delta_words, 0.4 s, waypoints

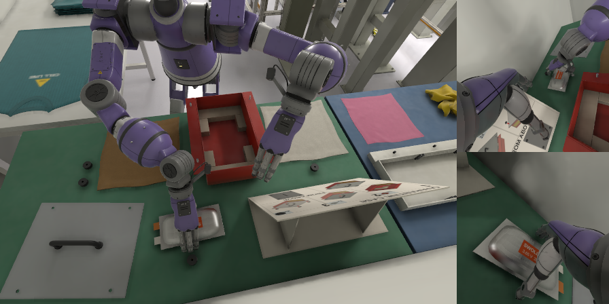R -100 709 180, -9 100 -2, 22 0 -97, 96, tips 15 -22 117, 21 116 118, 4 117 120, -12 116 116. L 111 485 298, 0 100 0, 49 0 87, 96, tips 15 12 123, 21 -106 124, 4 -106 125, -13 -107 122. Base. Camera 731, 2 84 54, 100 -2 0

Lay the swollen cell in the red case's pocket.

R down 17 tipaway 0t500500500i500500499m500500500r500500500 L right 0 B500500500
